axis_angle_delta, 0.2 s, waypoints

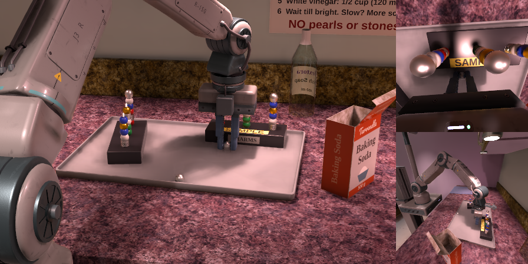R 630 -191 19, 0 0 -100, -6 -100 0, 16. Base. Camera -440 -298 494, 91 14 -39, 15 -99 -1

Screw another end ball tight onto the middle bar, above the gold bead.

position: 0.0 0.2 1.4; rotation: 0.00 0.01 1.00 1.0; gripper: 1.0
base: 0.0 0.0 0.0
